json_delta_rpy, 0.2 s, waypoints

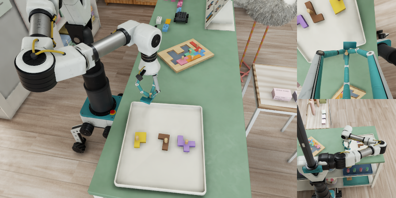R 425 -308 918, 0 0 -100, -69 72 0, 7, tips 0 -10 198, 8 5 198, -8 5 198. Base. Camera 572 -977 1660, -15 65 -75, 98 19 -3

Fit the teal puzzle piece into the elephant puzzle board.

{"arm": {"position": {"x": 9.0, "y": 72.5, "z": 5.5}, "rotation": {"roll": -0.1, "pitch": 0.3, "yaw": -24.3}, "grip": 0.09, "thumb": {"thumb_x": 0.0, "thumb_y": 18.3, "thumb_z": -6.9}, "index": {"index_x": -23.0, "index_y": -14.9, "index_z": -11.9}, "middle": {"middle_x": 22.8, "middle_y": -14.0, "middle_z": -11.6}}, "base": {"forward": 0.0, "left": -0.1, "turn_left": 0.0}}
